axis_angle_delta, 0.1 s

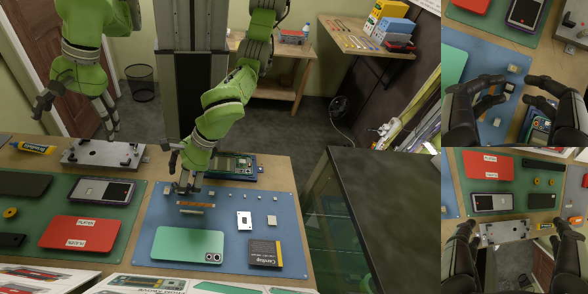R 355 -276 202, 6 -33 -94, -19 -93 31, 126, tips 18 -74 147, 18 74 147, -18 74 147, -18 -74 147. L 417 -70 40, 3 -41 -91, -99 -12 2, 27, tips 18 21 131, 18 -21 131, -18 -21 131, -18 21 131. Base. Camera 797 -47 550, -69 15 -71, 14 99 7

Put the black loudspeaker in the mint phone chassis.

right position: 0.0 0.0 0.0; rotation: 0.05 -1.00 0.00 0.1; thumb: 0.0 0.0 0.0; index: 0.0 0.0 0.0; middle: 0.0 0.0 0.0; ring: 0.0 0.0 0.0
left position: 0.4 -0.6 -0.2; rotation: -0.24 -0.02 -0.97 9.3; gripper: 2.6; index: 0.0 0.0 0.0; middle: 0.0 0.0 0.0; ring: 0.0 0.0 0.0
base: 0.0 0.0 0.0
